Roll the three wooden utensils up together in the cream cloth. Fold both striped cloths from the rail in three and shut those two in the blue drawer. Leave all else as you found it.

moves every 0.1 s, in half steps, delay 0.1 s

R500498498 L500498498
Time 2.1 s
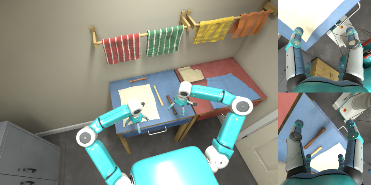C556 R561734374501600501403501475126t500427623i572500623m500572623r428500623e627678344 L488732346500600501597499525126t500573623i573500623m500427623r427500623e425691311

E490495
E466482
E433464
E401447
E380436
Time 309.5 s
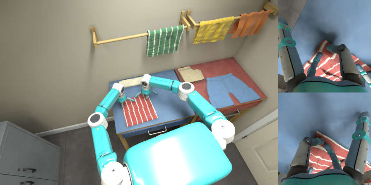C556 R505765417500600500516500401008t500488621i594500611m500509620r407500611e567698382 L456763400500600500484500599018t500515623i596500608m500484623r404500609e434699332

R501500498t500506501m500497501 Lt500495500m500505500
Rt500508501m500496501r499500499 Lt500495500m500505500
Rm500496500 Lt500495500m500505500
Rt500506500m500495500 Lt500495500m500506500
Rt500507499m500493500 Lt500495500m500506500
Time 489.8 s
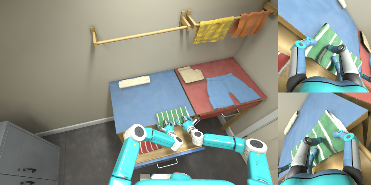C556 R572765364478548585511588453097t500487623i536500623m500597607r463500624e649717296 L537764357479549585489413548102t500515623i536500623m500399604r463500623e487698314

Rt500508497m500491506
Rt500505498m500491506
Rm500491506
Rm500490505
Rm500490505
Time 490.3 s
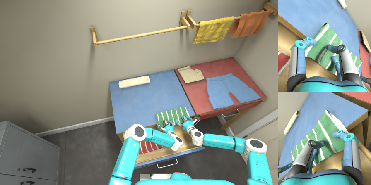C556 R572765364478548585511588453073t500497620i536500623m500584617r463500624e649717296 L537764357479549585489413548102t500515623i536500623m500399604r463500623e487698314

Rm500490504
Rm500490504
Rm500490504
Rm500490503
Rm500490503 Lt500493500m500501501
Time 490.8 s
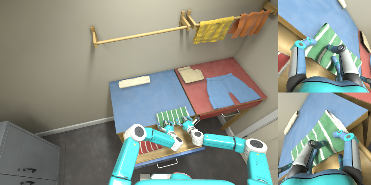C556 R572765364478548585511588453058t500498620i536500623m500569623r463500624e649717296 L537764357479549585489413548102t500515623i536500623m500399604r463500623e487698314

Rm500489502 Lt500492499m500508508
Rm500489502 Lt500491498
Rm500489501 Lt500492497m500508507
Rm500489501 Lm500509507
Rm500489501 Lm500509507
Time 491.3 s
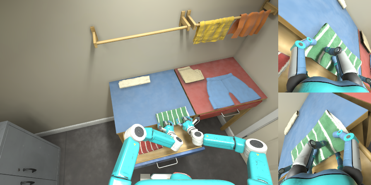C556 R572765364478548585511588453043t500498620i536500623m500554626r463500624e649717296 L537764357479549585489413548084t500505622i536500623m500407612r463500623e487698314

Rm500489500 Lm500509506
Rm500489500 Lm500509506
Rm500490499 Lm500510505
Rm500490499 Lm500510505
Rm500490498 Lm500510505
